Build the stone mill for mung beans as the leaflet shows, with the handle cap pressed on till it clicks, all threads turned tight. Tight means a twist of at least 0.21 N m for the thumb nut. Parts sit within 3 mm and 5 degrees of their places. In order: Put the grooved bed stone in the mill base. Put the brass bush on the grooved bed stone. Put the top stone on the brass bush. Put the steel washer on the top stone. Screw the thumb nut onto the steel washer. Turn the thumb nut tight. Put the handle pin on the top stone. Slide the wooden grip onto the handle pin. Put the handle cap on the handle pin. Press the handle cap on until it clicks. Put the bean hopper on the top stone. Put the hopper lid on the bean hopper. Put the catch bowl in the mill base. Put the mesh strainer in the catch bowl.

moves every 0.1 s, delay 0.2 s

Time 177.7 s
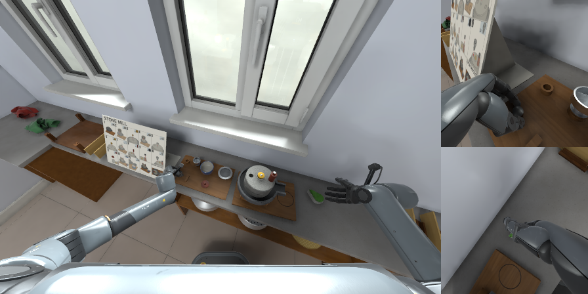C550 R616651318435558550567574501009t571587586i530609619m506616626r482610620e611595204 L443691356537587531578489438008t517470624i525435625m506456575r487460566e406608254 E500550

Lm500500497r500500497
Lt502491498i499510498m500500497r500500497
Lm500500497r500500497
Li499510497m500500497r500500497
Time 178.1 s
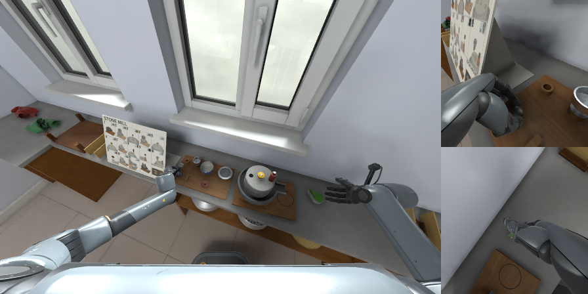C550 R616651318435558550567574501009t571587586i530609619m506616626r482610620e611595204 L443691356537587531578489438006t516468623i525436624m506456572r487460563e406608254 E500550

hold
L500496500t502490497m500500497r500499497
L500488500e493494501
L504480499500501500500m500500497e489491500
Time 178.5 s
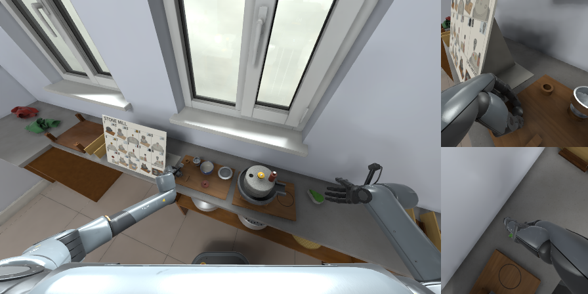C550 R616651318435558550567574501009t571587586i530609619m506616626r482610620e611595204 L443691356537587531578489438006t516469624i525437625m506456568r487460559e406608254 E500550

L512474497500503499500m500500497r500499499e489491499
L523473494500505500500e492493500
L536475492500508500500e497497502
L546477490500511500500e501500504
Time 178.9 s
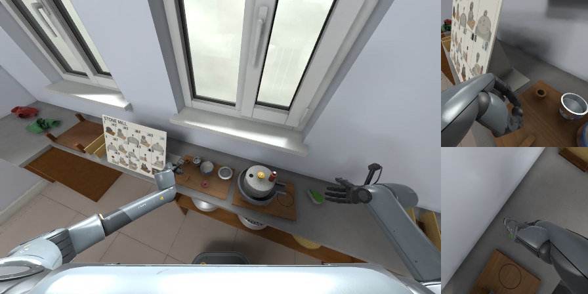C550 R616651318435558550567574501009t571587586i530609619m506616626r482610620e611595204 L447681355539587530576489436006t516468623i525437625m506456564r487458557e402605254 E500550

L548478489500511500500e504501506
L547478489500511500500e505501508
L547478488500511500500e507501510
L547477489500511499500e509502511
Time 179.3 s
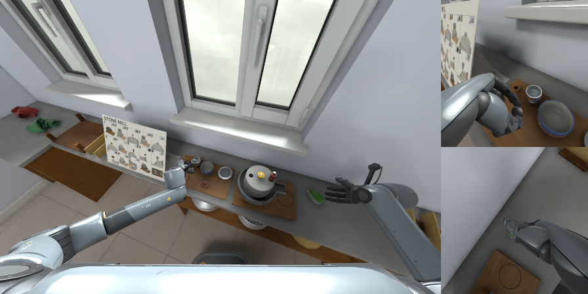C550 R616651318435558550567574501009t571587586i530609619m506616626r482610620e611595204 L466671350542587524565489425006t516468623i525437625m506456564r487458557e402605255 E500550

L547478489500511499500t503490497m500499500r500499499e511503513
L548478489500511500500e513504515
L547477489500511500500e515503516
L548477489500511500500e517503517
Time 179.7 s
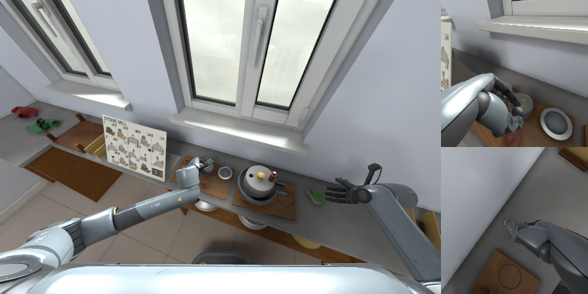C550 R616651318435558550567574501009t571587586i530609619m506616626r482610620e611595204 L487661345546587517552489415006t516468623i525437625m506455564r486457556e406606260 E500550

L547478489500511500500e519503518
L548477488500511499500e521502519
L547477489500511499500e523501519
L547478489500511500500e526500519
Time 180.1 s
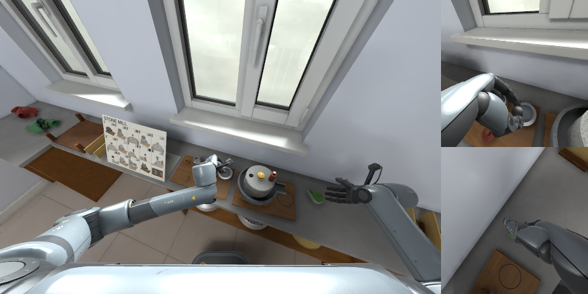C550 R616651318435558550567574501009t571587586i530609619m506616626r482610620e611595204 L509651339548587509537490408007t516468623i525436625m506455564r486457556e414607268 E500550

L547478488500510500500e528498520
L547478488500511500500e529497520
L547477489500511500500t504491498e531496519
L548477489500511499500e533494519
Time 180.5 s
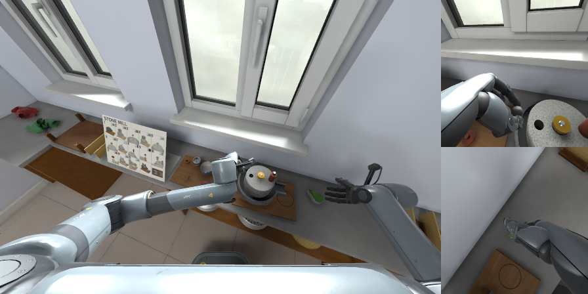C550 R616651318435558550567574501009t571587586i530609619m506616626r482610620e611595204 L530642334549587502521490403007t516468623i525436625m506455564r486457556e425607277 E500550

L546478489500510499500e533493517
L542481490500509500500e531492514
L536486491500509500500e527492511
L525496494500506500500e518496506
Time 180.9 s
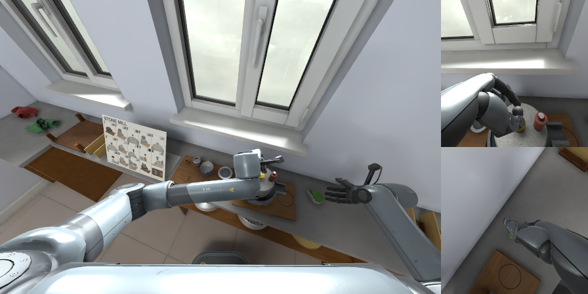C550 R616651318435558550567574501009t571587586i530609619m506616626r482610620e611595204 L550632329549587494505490401007t518469623i525437624m506455564r486457556e439605285 E500550

L511507497
L503509499500501499500t501490497
hold
hold
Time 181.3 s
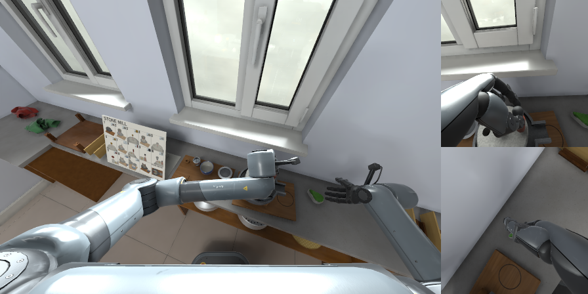C550 R616651318435558550567574501009t571587586i530609619m506616626r482610620e610595204 L559631327548587490498490401007t518469623i525437624m506455564r486457556e448603288 E500550

L499500500
hold
L500501500
L501502500500500501500
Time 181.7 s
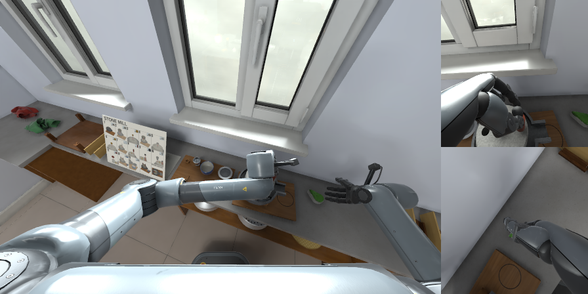C550 R616651318435558550567574501009t571587586i530609619m506616626r482610620e611595204 L559632327549587490498490401007t517469623i525437624m506455564r486457556e448603287 E500550

L501504500
L501505500500500501500
L500506501
L500505501
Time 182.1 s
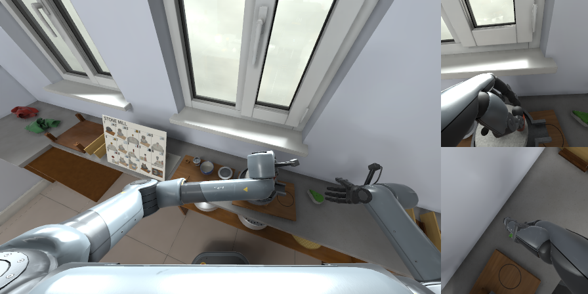C550 R616651318435558550567574501009t571587586i530609619m506616626r482610620e611595204 L560633327548587490498490401007t517469623i525437624m506455564r486457556e448603287 E500550

L500505500
L500505499
L500505499
L500504500
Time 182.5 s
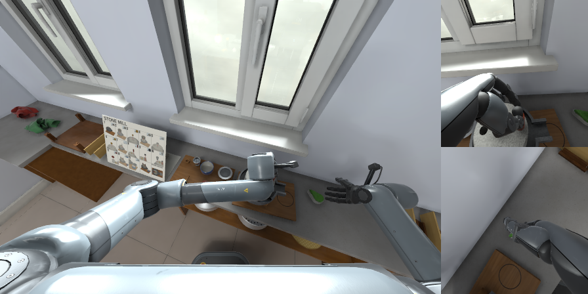C550 R616651318435558550567574501009t571587586i530609619m506616626r482610620e611595204 L560636327547587490498490401007t517469623i525437624m506455564r486457556e449604287 E500550

L500503500
hold
hold
Lt502493498i499507498
